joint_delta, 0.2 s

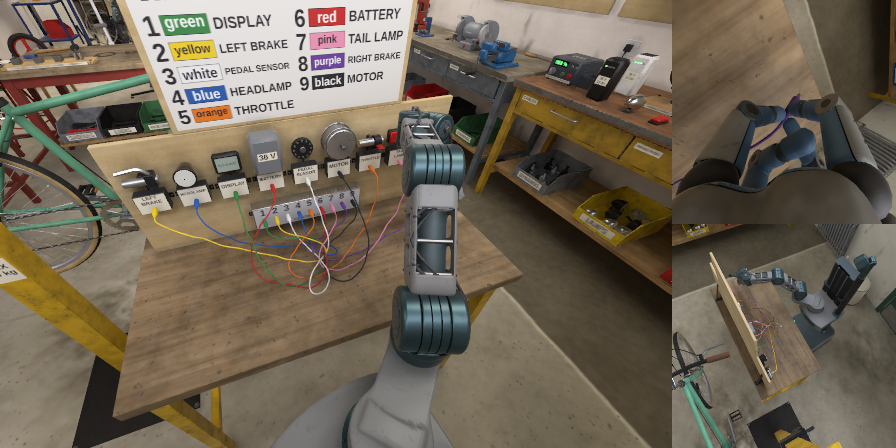R joints 53 -23 38 66 56 63 90, 464 -502 117, -18 -34 -92, -97 -8 21, 3, tips 0 -11 157, 22 0 157, 0 11 156, 23 0 98. Torso joints 494. Base. Head -27 43. Camera 13 125 671, 64 -33 -69, -46 -89 0

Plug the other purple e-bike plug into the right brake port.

R513464458563478444463497t500501499i499500500m500497498r500500500 B500500500 E501500
